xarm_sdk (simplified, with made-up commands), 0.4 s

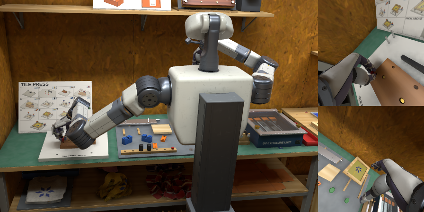R 613 -125 406, 0 0 -100, 100 0 0, 96, tips 15 -12 123, 21 106 124, 4 106 125, -13 107 122, -28 104 102. L 511 604 67, 0 2 -100, -25 -97 -2, 5, tips 16 -38 124, 24 -56 126, 7 -59 125, -10 -43 56, -22 -42 51. Base. Camera -1131 400 869, 92 -17 -36, -17 -99 4
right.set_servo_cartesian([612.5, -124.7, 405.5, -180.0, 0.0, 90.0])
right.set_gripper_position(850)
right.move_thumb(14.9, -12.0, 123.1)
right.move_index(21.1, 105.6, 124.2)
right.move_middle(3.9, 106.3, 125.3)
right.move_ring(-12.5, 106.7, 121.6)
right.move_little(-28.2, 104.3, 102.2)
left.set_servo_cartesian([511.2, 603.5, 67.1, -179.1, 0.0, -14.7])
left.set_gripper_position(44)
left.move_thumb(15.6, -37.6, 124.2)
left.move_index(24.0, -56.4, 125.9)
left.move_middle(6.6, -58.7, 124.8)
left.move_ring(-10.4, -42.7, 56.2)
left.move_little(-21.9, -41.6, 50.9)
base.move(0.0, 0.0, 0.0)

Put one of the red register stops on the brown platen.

right.set_servo_cartesian([612.5, -124.8, 405.7, -180.0, 0.0, 90.0])
left.set_servo_cartesian([512.1, 603.1, 59.2, -178.6, -0.1, -14.7])
left.set_gripper_position(0)
left.move_thumb(17.1, -49.6, 120.2)
left.move_index(22.5, -51.3, 123.2)
left.move_middle(6.0, -52.9, 122.3)
left.move_ring(-10.7, -43.0, 56.1)
left.move_little(-21.5, -41.6, 50.8)
base.move(0.0, -0.1, 0.0)
